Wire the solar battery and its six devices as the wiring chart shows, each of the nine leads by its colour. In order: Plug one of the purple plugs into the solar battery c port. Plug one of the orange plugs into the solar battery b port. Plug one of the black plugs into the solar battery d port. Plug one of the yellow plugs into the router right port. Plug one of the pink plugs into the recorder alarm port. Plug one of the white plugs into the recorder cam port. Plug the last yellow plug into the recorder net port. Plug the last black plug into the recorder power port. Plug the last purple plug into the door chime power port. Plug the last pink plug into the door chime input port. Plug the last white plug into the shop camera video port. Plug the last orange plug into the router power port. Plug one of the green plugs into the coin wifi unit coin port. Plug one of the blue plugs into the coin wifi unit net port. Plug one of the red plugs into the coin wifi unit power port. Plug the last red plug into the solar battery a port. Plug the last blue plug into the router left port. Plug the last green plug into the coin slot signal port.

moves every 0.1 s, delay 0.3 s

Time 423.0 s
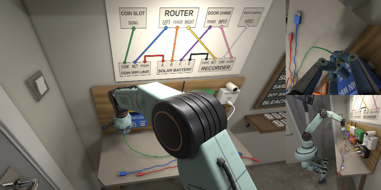C534 R472636359500600506487494599012t500528599i506504645m493503645e518541289 E492534

hold
hold
hold
hold
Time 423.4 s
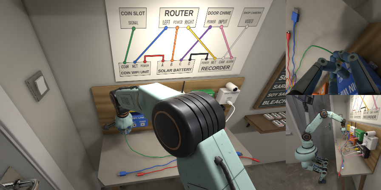C534 R473637361500600506488494599012t500528600i506504645m493503645e518542290 E492534

R500502501
R501504503
R501503504
R500500504501500500500
R499497503504500500500
R499495502507499501500
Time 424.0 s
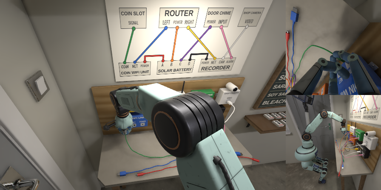C534 R473638362500600506487494599012t500528599i506503645m493503645e518543291 E492534

R500494501510499501500
R501494501511500501500
R500494502512500501500i490498495m510498495
R500494502512500501500i486497491m515498491
